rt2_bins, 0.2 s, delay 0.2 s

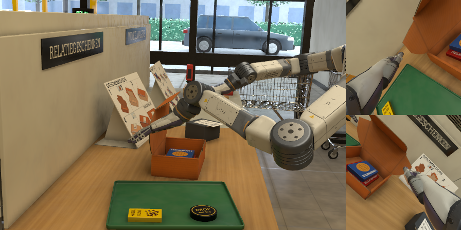R 608 -229 164, 23 8 -97, 92 30 24, 27, tips 56 104 74, 27 141 101, 4 153 103, -17 142 101, -40 123 85. L 650 240 135, 5 -1 -100, -99 10 -5, 28, tips 55 -104 74, 26 -141 101, 4 -153 102, -18 -145 97, -39 -120 89. Base. Camera 280 1493 538, 26 -94 -22, -96 -27 3

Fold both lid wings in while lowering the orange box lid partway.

0 160 123 120 124 138 127 182 128 128 128 128 131 125 128 128 128 128 131 125 128 128 128 137 127 127 128 128 128 181 128 128 128 128 128 128 128 128 128 128 128 128 128 128 128 128 128 128
